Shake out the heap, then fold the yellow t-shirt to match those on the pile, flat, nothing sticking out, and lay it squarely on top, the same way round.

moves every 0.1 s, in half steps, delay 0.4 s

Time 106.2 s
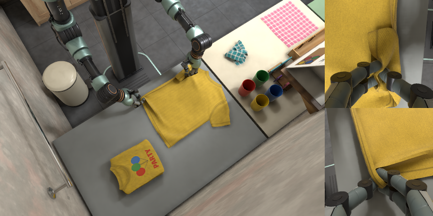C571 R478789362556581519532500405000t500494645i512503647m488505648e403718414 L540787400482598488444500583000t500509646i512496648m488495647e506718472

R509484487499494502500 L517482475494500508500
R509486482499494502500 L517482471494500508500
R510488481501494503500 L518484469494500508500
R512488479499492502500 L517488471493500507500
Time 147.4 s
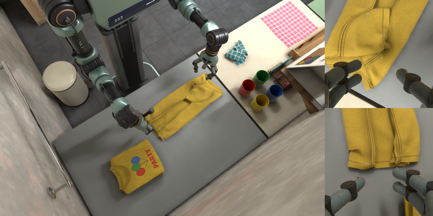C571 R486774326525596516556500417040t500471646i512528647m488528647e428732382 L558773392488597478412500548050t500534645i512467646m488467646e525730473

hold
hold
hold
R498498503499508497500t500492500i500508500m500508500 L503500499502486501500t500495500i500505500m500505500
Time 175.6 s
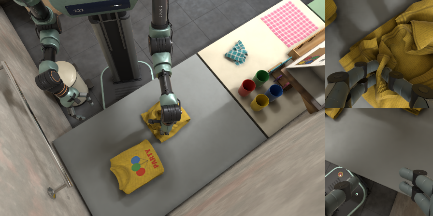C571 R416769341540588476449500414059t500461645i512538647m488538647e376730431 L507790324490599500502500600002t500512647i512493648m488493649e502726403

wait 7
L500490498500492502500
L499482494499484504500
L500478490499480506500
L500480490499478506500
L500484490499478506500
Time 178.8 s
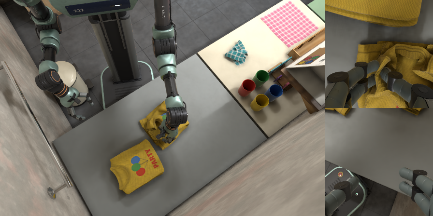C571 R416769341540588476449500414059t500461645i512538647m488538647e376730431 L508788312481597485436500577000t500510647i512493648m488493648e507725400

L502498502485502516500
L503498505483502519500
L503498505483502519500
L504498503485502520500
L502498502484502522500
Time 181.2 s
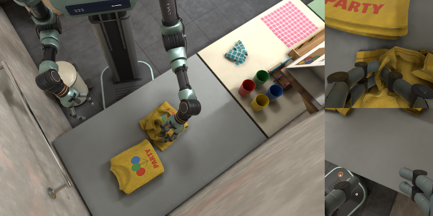C571 R416769341541588476450500414059t500461645i512538647m488538647e376730431 L507788313455582465438500579000t500510647i512493648m488494648e517727410

L449498478498506500500 B496514513
L446498475500506500500 B495515513
L446496475500506500500 B495516514
L446498476500506500500 B496515514
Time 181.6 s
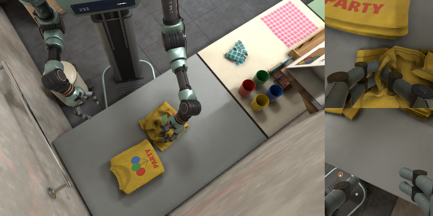C571 R423769342541588477452500412059t500461645i512538647m488538647e380730432 L508788312455582465439500579000t500510647i512493648m488494648e517727410

L448498478 B496515514
L452498478500504500500 B496514513
L456498479500504500500 B496513512
L463496482500504500500 B497510510
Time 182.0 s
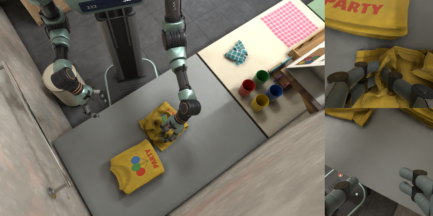C571 R433769344542588479456500410059t500461645i512538647m488538647e386730432 L508788313455582465439500579000t500510647i512493648m488494648e518725410

L470498488500504500500 B497508508
L477498492 B498506505
L487498496 B499504503
hold
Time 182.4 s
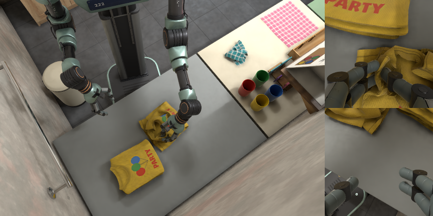C571 R442769347543588480459499409059t500461645i512538647m488538647e392730433 L508788313455582465439500579000t500510647i512493648m488494648e519722409

L498498499
hold
hold
hold
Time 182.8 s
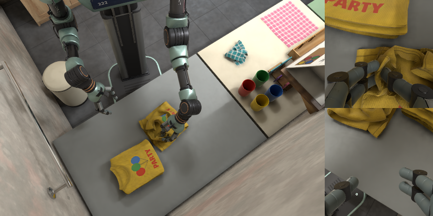C571 R445769348543588481460500408059t500461645i512538647m488538647e394730433 L508788313455582465439500579000t500510647i512493648m488494648e520721409

hold
R509500496501488498500t500506500i500494500m500494500
R518502488501478496500t500512500i500488500m500488500
R523502484502470494500t500509500i500492500m500492500
R523502484502470494500t500504499i500496499m500497499
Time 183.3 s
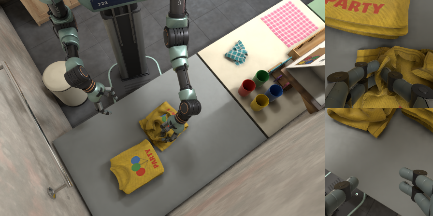C571 R445769348543588481460500408059t500461645i512538647m488538647e394730433 L508788313455582465439500579000t500510647i512493648m488494648e520721409

R523502484502470494500t500503500i500496500m500497500
R523502486500472494500t500503499i500497499m500497499
R523502486500472494500t500507499i500494499m500494499
R523502486502472494500t500501500i500499500m500499500
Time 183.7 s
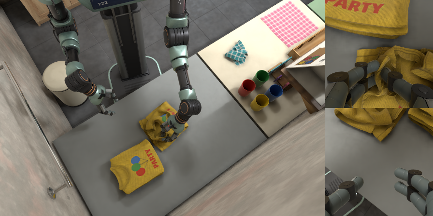C571 R448769346547587487472501404042t500470646i512529647m488529647e395731428 L508788313455582465439500579000t500510647i512493648m488494648e520721409

R523502486502470494500t500504500i500497500m500497500
R523502484502470494500t500498501i500501501m500500501
R523502484502470494500
R525502486502472494500
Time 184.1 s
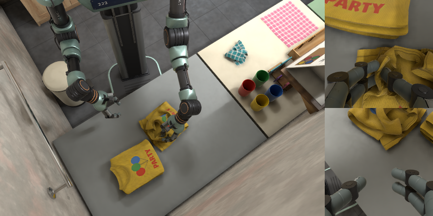C571 R453770342552585498492502400035t500474645i512526646m488526646e398732419 L508788313455582465439500579000t500510647i512493648m488494648e520721409

R525502486499472496500t500499500
R523502486499472496500
R523502484502470494500
R523502484502470494500
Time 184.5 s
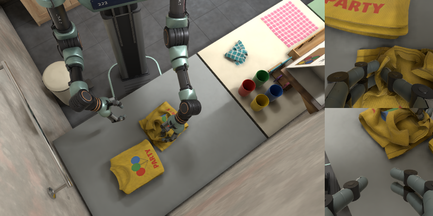C571 R458771339555583511514504401033t500475645i512525647m488525647e402732409 L508788313455582465439500579000t500510647i512493648m488494648e520721409

R525502484502472494500
R525502486501472496500
R523502486499472496500
R523502486500472494500
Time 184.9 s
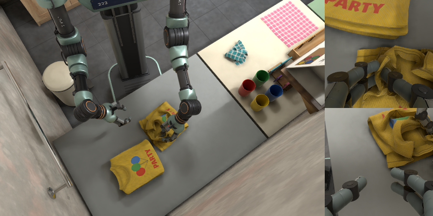C571 R462772336555581523534503406035t500474645i512525647m488525647e408730399 L508788313455582465439500579000t500510647i512493648m488494648e520721409

R525502486502472494500
R525502484501472496500
R523502484499470496500
R522502488500472494500
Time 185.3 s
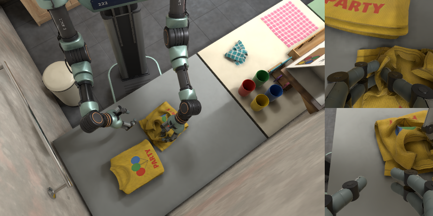C571 R467772333552579534553503415035t500474645i512525647m488525647e415727389 L508788313455582465439500579000t500510647i512493648m488494648e520721410

R514500494501484496500
R504498499500494500500
hold
hold
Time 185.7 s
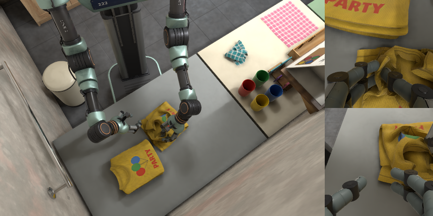C571 R472773330546576545569501428035t500474645i512525647m488525647e421721379 L508788313455582465439500579000t500510647i512493648m488494648e520721410

hold
hold
R512508501499502498500t500502500i500498500m500498500
R527516501497504497500t500505499i500495499m500495499
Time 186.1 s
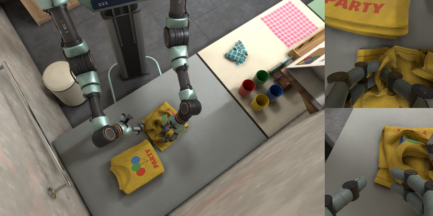C571 R474774328544575549575500433035t500474645i512525647m488525647e424718375 L508788313455582465439500579000t500510647i512493648m488494648e520721410

R533520501497504497500t500501500i500498500m500498500
R531520501497504497500
R527520501497504497500i500501500m500501500
R524518503497504497500i500501500m500501500
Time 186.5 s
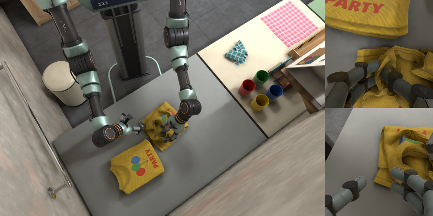C571 R475774328544575549574500433034t500474645i512525647m488525647e424718375 L508788313455582465439500579000t500510647i512493648m488494648e520721410

R519518506495504496500
R515518506495504496500
R510516507
R511514505
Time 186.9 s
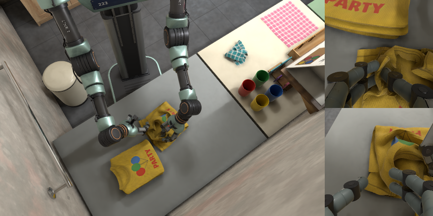C571 R481779328547575546572497431030t500475645i512523647m488523647e427717375 L508788313455582465439500579000t500510647i512493648m488494648e520721410

R509516507
R509514507
R507514506
R507512506
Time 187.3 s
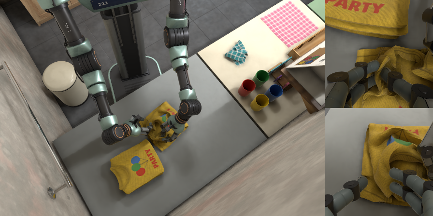C571 R485783329550575543571493429031t500475645i512523647m488523647e428717376 L508788313455582465439500579000t500510647i512493648m488494648e520721410

R505512506
R503512505t500504500i500496500m500496500
R499506504i500495500m500495500
R496502505t500505500i500495500m500495500
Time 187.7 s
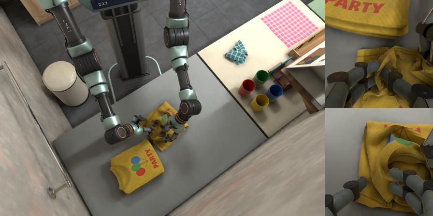C571 R487787330550575543570493429031t500475645i512523647m488523647e429716375 L508788313455582465439500579000t500510647i512493648m488494648e520721410

R494498507t500504500i500495500m500495500
R493498509t500504500i500495500m500495500
R493498509t500504500i500495500m500495500
R494498507t500504500i500495500m500495500
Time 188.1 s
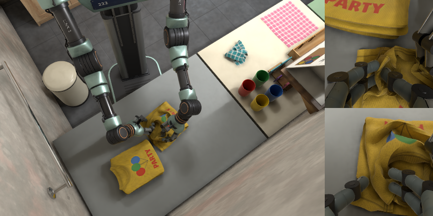C571 R488789330550575543570493429026t500478645i512521647m488521647e430715374 L508788313455582465439500579000t500510647i512493648m488494648e520721410

R494498507t500504500i500495500m500495500
R494498507t500504500i500495500m500495500
Rt500504500i500495500m500494500
Rt500504500i500495500m500494500
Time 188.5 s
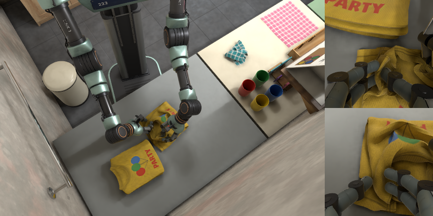C571 R487789331550575543570493429016t500483645i512515647m488515647e429717375 L508788313455582465439500579000t500510647i512493648m488494648e520721410

Rt500504500i500495500m500494500
Rt500504500i500494499m500494499
Rt500505500i500494499m500494499
Rt500505500i500495500m500494499
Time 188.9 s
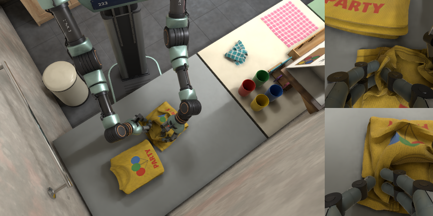C571 R486789332550575543570493429006t500487645i512510647m488510647e428718377 L508788313455582465439500579000t500510647i512493648m488494648e520721410

Rt500506500
Rt500507499
Rt500505498i500497499m500495498
Rt500510495i500492497m500490496
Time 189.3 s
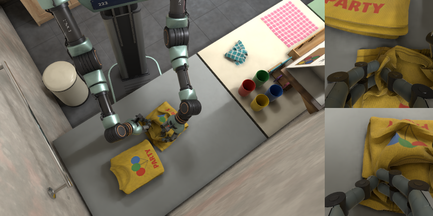C571 R486789332550575543570493429000t500491646i512504647m488505647e428718377 L508788313455582465439500579000t500510647i512493647m488494648e520721410

Rt500515492i500489495m500486494
Rt500515492i500489494m500485493
Ri500491495
hold
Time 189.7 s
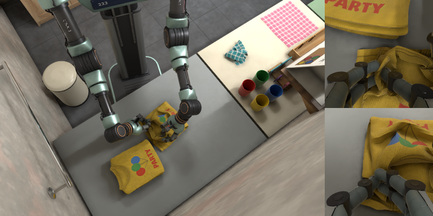C571 R486789332550575543570493429000t500493647i512502647m488505648e428718377 L508788313455582465439500579000t500510647i512493647m488494648e520721410

hold
R496492505 L499494502
R493486509 L498490499
R493484510 L498488499
R493486509 L498488499
R493486510 L499488502
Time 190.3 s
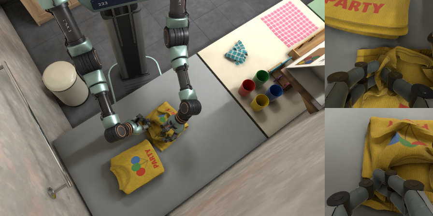C571 R486789332550575543570493429000t500496645i512499646m488503648e428718377 L508788313455582465439500579000t500510647i512493647m488494648e520721410

R493486509 L499488502
R493486509 L498488499
R493486509 L498490499
R496490507
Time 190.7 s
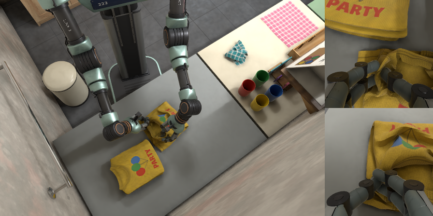C571 R484787333550575543570493429000t500496645i512499646m488503648e427720380 L508786312455582465439500579000t500510647i512493647m488494648e520721410

hold
hold
hold
hold
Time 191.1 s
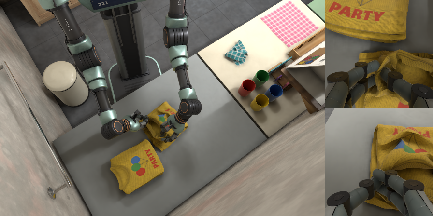C571 R483784335550576542570493429000t500496645i512499646m488503648e427722383 L508784312455582465439500579000t500510647i512493647m488494648e519721410

hold
L501496502
hold
hold
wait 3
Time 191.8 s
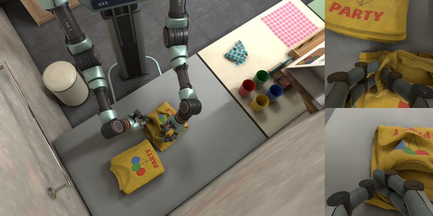C571 R483784335550575543570493429000t500496645i512499646m488503648e426722383 L508784312455582465439500579000t500510647i512493647m488494648e519721410

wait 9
R501490504503502497500 L503490503
R500480506508502494500 L507484504498500501500
R500476508509502492500 L510480503497502503500
R502476509509502492500 L508480502497502503500
R502478509509502492500 L508480502497502503500
R502476509509502492500 L509482505
R502476509509504492500 L510480503497500503500
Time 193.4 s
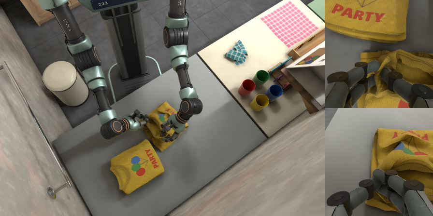C571 R483783335552573544570494429000t500496645i512499646m488503648e426722383 L509783312454582464439500579000t500510647i512493647m488494648e520721410

R502476509509504492500 L508480502497500503500
R502476509509502492500 L507480504497502503500
R502476509510502493500 L507478504497502503500
R502478509509502492500 L508480502
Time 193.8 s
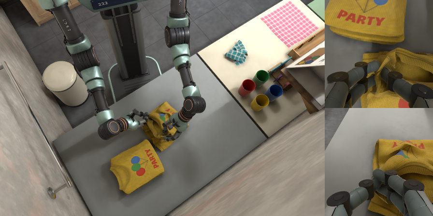C571 R484778337556568547568494427000t500496645i512499646m488503648e425722383 L510779312452580464440500580000t500510647i512493647m488494648e521722411

R502476509509502492500 L510480503499500504500
R502478509509502492500 L510480503497502503500
R502478509509502492500 L510480503497502503500
R502478509509502492500 L508480502497502503500
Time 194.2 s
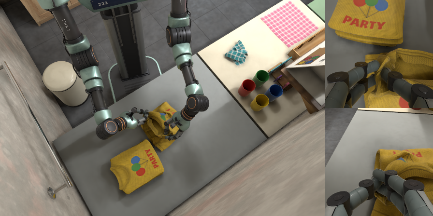C571 R485773338561561550566495425000t500496645i512499646m488503648e423723383 L512775313450578462440500580000t500510647i512493647m488494648e523722412

R502476509509502492500 L508480502497500503500
R502478509509502492500 L507482504497500503500
R500478508509502492500 L507482504
R500484506 L506486502
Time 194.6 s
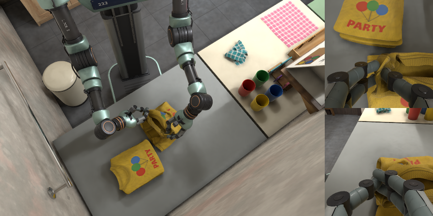C571 R485769340565555553565496424000t500496645i512499646m488503648e422723384 L514772313448576462441500581000t500510647i512493647m488494648e525723412

hold
hold
hold
hold
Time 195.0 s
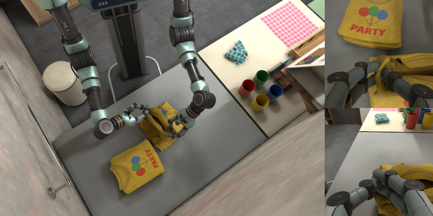C571 R486765341569548555564497423000t500496645i512499646m488503648e421724384 L516768313446575461441500581000t500510647i512493647m488494648e526723413

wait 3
R501488504502502499500 L501490504
R504478507503502497500 L506482508
R505474510503502497500 L510478509
R507474510503502497500 L509480507
R505474510505502497500 L509480507
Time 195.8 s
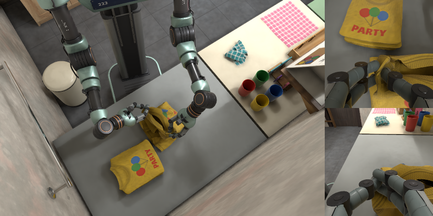C571 R486764341569547555563497423000t500496645i512499646m488503648e421724384 L516767313446575461441500581000t500510647i512493647m488494648e527723413

R506474508505502497500 L509480507
R506472508504502495500 L510478507
R506472508504502495500 L508478509
R506474508503502497500 L508478509
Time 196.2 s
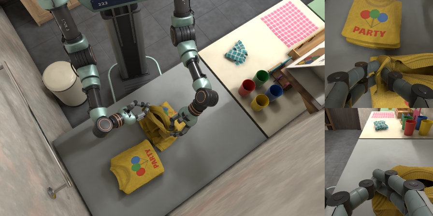C571 R487759342571544555562498422000t500496645i512499646m488503648e421725386 L517764314446575461441500581000t500510647i512493647m488494648e527723414

R506474508505500497500 L509478507
R506472508505500497500 L509478507
R506474508503502497500 L509480507
R506474508503502497500 L509480507
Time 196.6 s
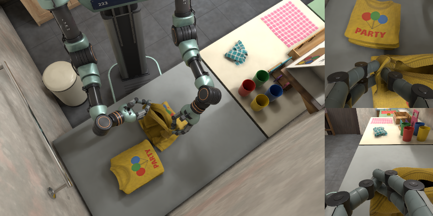C571 R488754344573541555561498421000t500496645i512499646m488503648e421725387 L519760315446575461441500581000t500510647i512493647m488494648e529723415

R506474508504502495500 L508478509
R506472508506502495500 L508478509
R504476507 L509482507
R502482507 L505486504
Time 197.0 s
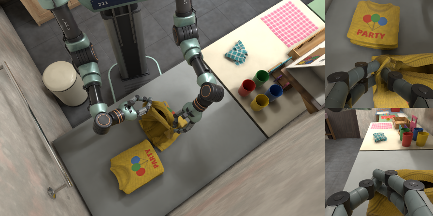C571 R490749345574538555560499420000t500496645i512499646m488503648e422726388 L521756316446575461441500581000t500510647i512493647m488494648e530723415

R501492504501500498500
L499498502
hold
hold
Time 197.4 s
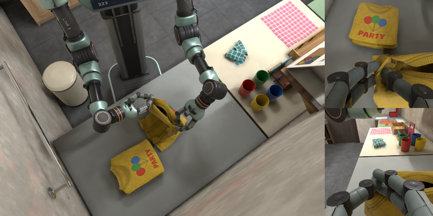C571 R491744346576535555559500419000t500496645i512499646m488503648e422726390 L523752317446575461441500581000t500510647i512493647m488494648e532723416

hold
hold
hold
hold
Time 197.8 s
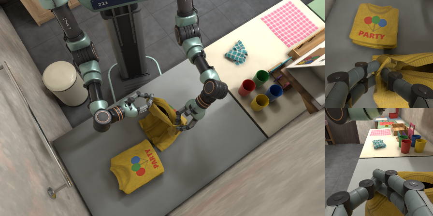C571 R492743346576534555559500419000t500496645i512499646m488503648e422726390 L523752317446575461441500581000t500510647i512493647m488494648e532723415

hold
hold
hold
hold
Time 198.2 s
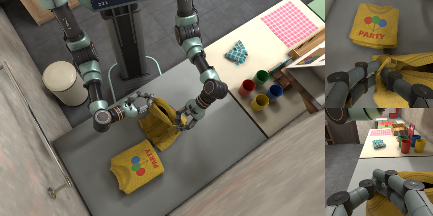C571 R492743346576534555559500419000t500496645i512499646m488503648e422726390 L523752317446575461441500581000t500510647i512493647m488494648e532723415

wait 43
R503500488
R510502474500498500500 L498500499
R512502464
R512502466500496500500 L498500499
R512502466 L498500499
